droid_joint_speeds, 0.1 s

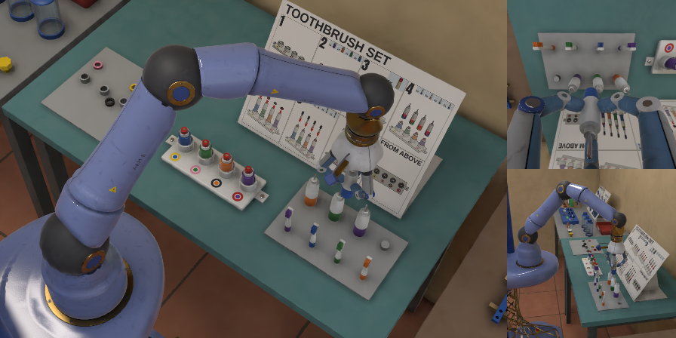R joints 12 34 -32 84 19 67 -107, 486 -283 1010, 0 0 -100, 50 87 0, 19, tips 0 -19 132, 15 9 132, -15 8 132. Torso joints 530. Base. Camera -285 -560 2186, 48 31 -82, 58 -81 4

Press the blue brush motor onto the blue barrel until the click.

[-0.60, -0.41, -0.06, 0.62, -0.16, -0.24, 0.45, 0.97, 0.000, 0.000, 0.000, 0.000, 0.000, 0.000, 0.000, 0.000, 0.000, 0.002, 0.000, 0.000, 0.00]
